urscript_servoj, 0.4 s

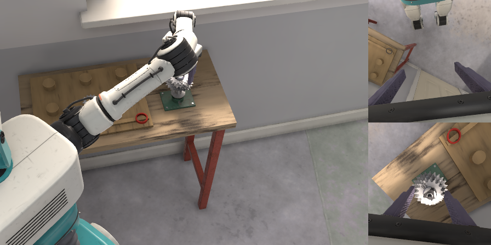R joints 41 125 -83 77 -54 63 -152, 96 -748 141, 1 -3 -100, 99 13 0, 77. L joints 141 3 -106 79 -38 91 -111, 371 -37 394, 0 0 -100, 0 100 0, 128. Torso joints 331. Camera -546 210 1403, 32 -51 -80, -79 -61 7
servoj([0.7104, 2.1777, -1.4526, 1.3498, -0.9421, 1.0936, -2.6471]) # right
rq_move(102) # right
servoj([2.4577, 0.0526, -1.8506, 1.3791, -0.6676, 1.5843, -1.9400]) # left
rq_move(0) # left
set_torso([0.331])

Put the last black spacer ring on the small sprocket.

servoj([0.7080, 2.1542, -1.4423, 1.3047, -0.9270, 1.1410, -2.6669]) # right
servoj([2.4573, 0.0513, -1.8508, 1.3778, -0.6676, 1.5850, -1.9403]) # left
